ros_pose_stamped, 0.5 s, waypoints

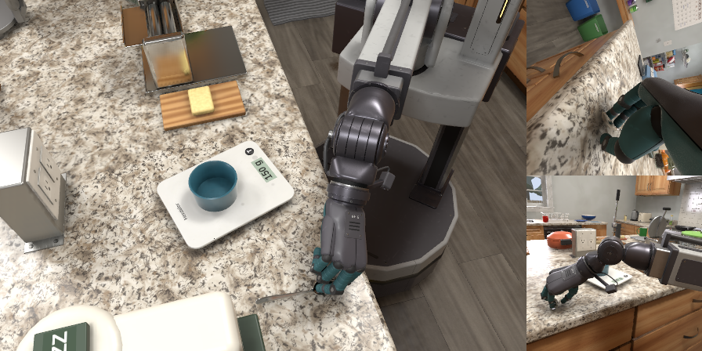R 683 122 931, 41 -30 -86, 71 70 9, 18, tips 15 31 122, 24 65 123, 6 64 123, -9 32 78, -19 32 70. Camera 989 239 1623, -50 -36 -79, -53 85 -5
pose: {position: {x: 0.6832, y: 0.1219, z: 0.9311}, orientation: {x: 0.382, y: 0.886, z: -0.061, w: 0.257}}
gripper: {position: 0.0182}
thumb: {thumb_x: 0.0153, thumb_y: 0.0311, thumb_z: 0.1220}
index: {index_x: 0.0242, index_y: 0.0650, index_z: 0.1230}
middle: {middle_x: 0.0061, middle_y: 0.0637, middle_z: 0.1229}
ring: {ring_x: -0.0089, ring_y: 0.0317, ring_z: 0.0780}
little: {little_x: -0.0186, little_y: 0.0319, little_z: 0.0704}

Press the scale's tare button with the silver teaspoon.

pose: {position: {x: 0.6835, y: 0.1208, z: 0.9306}, orientation: {x: 0.381, y: 0.886, z: -0.063, w: 0.257}}
gripper: {position: 0.0027}
thumb: {thumb_x: 0.0154, thumb_y: 0.0393, thumb_z: 0.1220}
index: {index_x: 0.0238, index_y: 0.0587, index_z: 0.1220}
middle: {middle_x: 0.0061, middle_y: 0.0540, middle_z: 0.1229}
ring: {ring_x: -0.0090, ring_y: 0.0316, ring_z: 0.0776}
little: {little_x: -0.0177, little_y: 0.0321, little_z: 0.0707}
